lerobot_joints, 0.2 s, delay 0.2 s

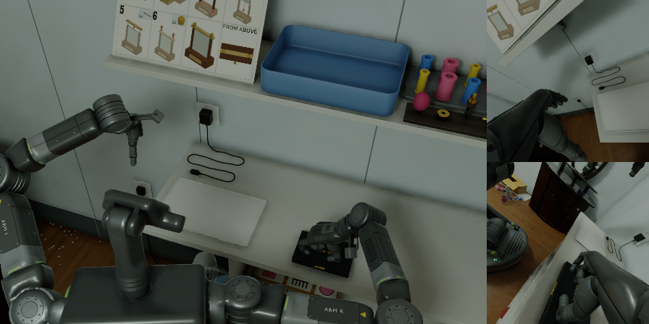R joints 96 107 -85 110 126 -75 -70, 318 -446 51, 1 0 -100, 38 93 0, 31, tips 15 16 108, 15 79 110, 6 44 74, -10 40 66, -21 39 59. L joints 129 23 -75 93 82 -102 68, 503 48 323, 0 0 -100, -100 0 0, 96, tips 15 12 123, 21 -106 124, 4 -106 125, -13 -107 122, -28 -104 102. Torso joints 172. Camera -554 -212 1255, 73 -2 -69, -3 -100 -1
{"right_j1.pos": 95.7, "right_j2.pos": 106.6, "right_j3.pos": -85.4, "right_j4.pos": 109.6, "right_j5.pos": 125.7, "right_j6.pos": -74.6, "right_j7.pos": -69.8, "right_grip.pos": 32, "right_thumb_x.pos": 15.2, "right_thumb_y.pos": 16.0, "right_thumb_z.pos": 108.4, "right_index_x.pos": 15.4, "right_index_y.pos": 79.3, "right_index_z.pos": 109.8, "right_middle_x.pos": 6.3, "right_middle_y.pos": 43.8, "right_middle_z.pos": 74.2, "right_ring_x.pos": -9.7, "right_ring_y.pos": 40.3, "right_ring_z.pos": 66.0, "right_little_x.pos": -21.5, "right_little_y.pos": 39.4, "right_little_z.pos": 59.4, "left_j1.pos": 128.6, "left_j2.pos": 22.9, "left_j3.pos": -74.6, "left_j4.pos": 92.9, "left_j5.pos": 82.4, "left_j6.pos": -102.3, "left_j7.pos": 68.2, "left_grip.pos": 100, "left_thumb_x.pos": 15.1, "left_thumb_y.pos": 12.0, "left_thumb_z.pos": 123.1, "left_index_x.pos": 21.1, "left_index_y.pos": -105.7, "left_index_z.pos": 124.2, "left_middle_x.pos": 4.0, "left_middle_y.pos": -106.2, "left_middle_z.pos": 125.3, "left_ring_x.pos": -12.5, "left_ring_y.pos": -106.9, "left_ring_z.pos": 121.6, "left_little_x.pos": -28.1, "left_little_y.pos": -104.4, "left_little_z.pos": 102.2, "t1.pos": 171.5}

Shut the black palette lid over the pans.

{"right_j1.pos": 102.1, "right_j2.pos": 110.1, "right_j3.pos": -79.3, "right_j4.pos": 119.3, "right_j5.pos": 126.8, "right_j6.pos": -80.7, "right_j7.pos": -57.8, "right_grip.pos": 36, "right_thumb_x.pos": 14.6, "right_thumb_y.pos": 12.6, "right_thumb_z.pos": 109.6, "right_index_x.pos": 15.1, "right_index_y.pos": 80.7, "right_index_z.pos": 110.8, "right_middle_x.pos": 6.3, "right_middle_y.pos": 43.8, "right_middle_z.pos": 74.2, "right_ring_x.pos": -9.8, "right_ring_y.pos": 40.4, "right_ring_z.pos": 65.9, "right_little_x.pos": -21.3, "right_little_y.pos": 39.4, "right_little_z.pos": 59.4, "left_j1.pos": 128.2, "left_j2.pos": 22.9, "left_j3.pos": -74.8, "left_j4.pos": 93.0, "left_j5.pos": 82.3, "left_j6.pos": -102.1, "left_j7.pos": 68.3, "left_grip.pos": 100, "left_thumb_x.pos": 15.1, "left_thumb_y.pos": 12.0, "left_thumb_z.pos": 123.1, "left_index_x.pos": 21.1, "left_index_y.pos": -105.7, "left_index_z.pos": 124.2, "left_middle_x.pos": 4.0, "left_middle_y.pos": -106.2, "left_middle_z.pos": 125.3, "left_ring_x.pos": -12.5, "left_ring_y.pos": -106.9, "left_ring_z.pos": 121.6, "left_little_x.pos": -28.1, "left_little_y.pos": -104.4, "left_little_z.pos": 102.2, "t1.pos": 173.3}
